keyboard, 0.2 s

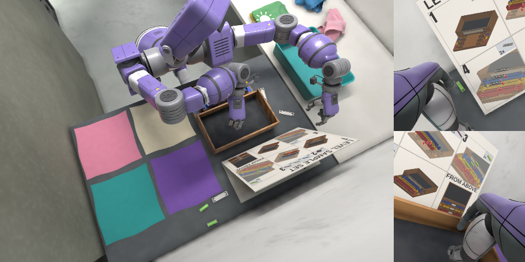R 199 833 319, 1 98 -18, 4 -18 -98, 20, tips 16 23 124, 15 72 125, 7 43 74, -10 40 66. L 548 826 351, -10 99 -5, -39 1 92, 41, tips 15 -8 125, 15 -83 125, 6 -43 74, -10 -40 66. Base. Camera 933, 4 95 32, 100 -4 0

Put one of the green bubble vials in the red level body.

R> x1 L> d20 f15 s23 q4 x2 thumb 0 -3 0 index 0 -4 0 middle 0 -1 1
